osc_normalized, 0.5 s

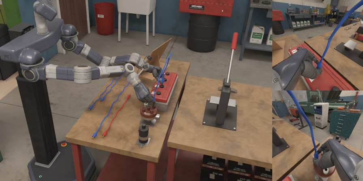R 730 -17 148, 57 26 -78, 42 -91 0, 3, tips 16 34 124, 15 61 125, 7 45 63, -10 43 56, -22 42 51. L 725 238 139, 59 -28 -76, -43 -90 1, 4, tips 15 -33 124, 16 -59 125, 7 -45 62, -10 -44 55, -22 -42 51. Base. Camera 1040 -1425 1137, -24 81 -54, 96 29 1

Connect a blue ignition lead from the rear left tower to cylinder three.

[-0.003, -0.004, -0.054, 0.000, 0.000, 0.000, 1.00, -0.004, -0.006, 0.000, 0.000, 0.000, 0.000, 0.000, 0.000, 0.000, 0.000, 0.000, 0.000, 0.000, 0.000, 0.000, -0.004, -0.002, -0.056, 0.000, 0.000, 0.000, 1.00, 0.000, 0.000, 0.000, 0.000, 0.000, 0.000, 0.000, 0.000, 0.000, 0.000, 0.000, 0.000, 0.000, 0.000, 0.000, 0.000, 0.000, 0.000]
